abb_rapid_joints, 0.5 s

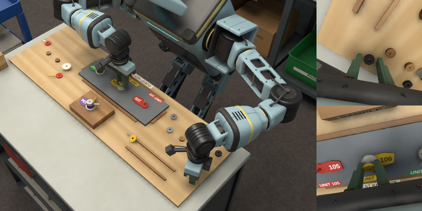R joints 134 15 -89 109 -78 89 91, 404 3 51, 0 0 -100, 6 -100 0, 25. L joints 137 70 -101 94 -84 92 -44, 505 461 24, 0 -1 -100, -92 -39 0, 34. Torso joints 335. Base. Camera 1026 804 1097, -46 -45 -76, -70 72 0
T_ROB_R: MoveAbsJ [133.6,14.6,-89.4,109.1,-78.4,89.4,91.2], vmax, fine, tool0;
T_ROB_R: g_MoveTo 25.0;
T_ROB_L: MoveAbsJ [136.8,70.4,-101.5,94.0,-84.5,92.1,-43.9], vmax, fine, tool0;
T_ROB_L: g_MoveTo 34.1;
Set_torso [335.4];
Set_base [0.0,0.0,0.0];

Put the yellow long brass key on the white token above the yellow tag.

T_ROB_R: MoveAbsJ [132.4,14.4,-90.6,109.1,-79.9,88.4,92.4], vmax, fine, tool0;
T_ROB_R: g_MoveTo 15.1;
T_ROB_L: MoveAbsJ [136.7,70.3,-101.5,93.6,-84.4,92.0,-44.1], vmax, fine, tool0;
